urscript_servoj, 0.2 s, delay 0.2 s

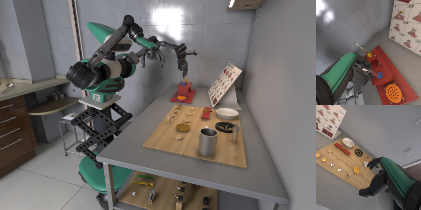R joints 117 62 -54 114 -97 105 -133, 472 -239 329, 5 0 -100, 100 0 5, 79, tips 15 0 124, 24 93 126, 7 94 125, -10 40 66, -21 39 60. L joints 148 33 -129 89 98 -105 127, 555 272 192, 0 0 -100, -2 -100 0, 8, tips 16 -35 124, 24 -58 124, 6 -57 124, -10 -41 64, -21 -39 57. Torso joints 160. Base. Camera 766 -1090 447, -28 90 -35, 95 30 0
servoj([2.0384, 1.0738, -0.9475, 1.9832, -1.6920, 1.8397, -2.3191]) # right
rq_move(45) # right
set_thumb([0.015, 0.000, 0.124]) # right
set_index([0.024, 0.093, 0.126]) # right
set_middle([0.007, 0.094, 0.125]) # right
set_ring([-0.010, 0.040, 0.066]) # right
set_little([-0.021, 0.039, 0.060]) # right
servoj([2.5895, 0.5843, -2.2505, 1.5562, 1.7054, -1.8393, 2.2237]) # left
rq_move(234) # left
set_thumb([0.016, -0.035, 0.124]) # left
set_index([0.024, -0.058, 0.124]) # left
set_middle([0.006, -0.057, 0.124]) # left
set_ring([-0.010, -0.041, 0.064]) # left
set_little([-0.021, -0.039, 0.057]) # left
set_torso([0.160])
set_base([0.000, 0.000, 0.0000])

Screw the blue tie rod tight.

servoj([2.0381, 1.0758, -0.9465, 1.9830, -1.6919, 1.8391, -2.3209]) # right
rq_move(44) # right
set_index([0.024, 0.094, 0.125]) # right
servoj([2.5759, 0.9971, -2.0573, 1.9151, 1.3669, -1.4879, 1.3974]) # left
rq_move(255) # left
set_thumb([0.017, -0.053, 0.117]) # left
set_index([0.022, -0.049, 0.121]) # left
set_middle([0.006, -0.049, 0.121]) # left
set_ring([-0.010, -0.041, 0.059]) # left
set_little([-0.021, -0.039, 0.055]) # left
set_base([0.000, 0.000, 0.0003])
